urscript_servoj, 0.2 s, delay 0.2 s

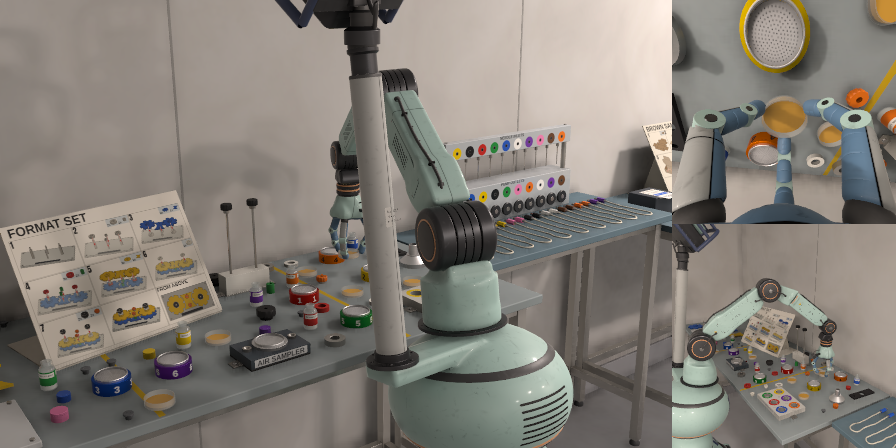R joints 17 39 81 3 52 -88, 542 -171 910, 0 0 -100, 36 93 0, 49, tips 0 -32 146, 29 16 146, -28 17 146. Torso joints 269. Base. Camera -1051 988 1539, 79 -55 -27, -58 -81 -2
servoj([0.2990, 0.6748, 1.4194, 0.0575, 0.9099, -1.5375])
rq_move(167)
set_thumb([0.000, -0.032, 0.146])
set_index([0.029, 0.016, 0.146])
set_middle([-0.028, 0.017, 0.146])
set_torso([0.269])
set_base([0.000, 0.000, 0.0000])

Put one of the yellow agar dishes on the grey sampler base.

servoj([0.2129, 0.4929, 1.6602, 0.0445, 0.8538, -1.4154])
rq_move(193)
set_thumb([0.000, -0.024, 0.144])
set_index([0.018, 0.010, 0.143])
set_middle([-0.017, 0.010, 0.143])
set_base([0.000, 0.000, -0.0001])
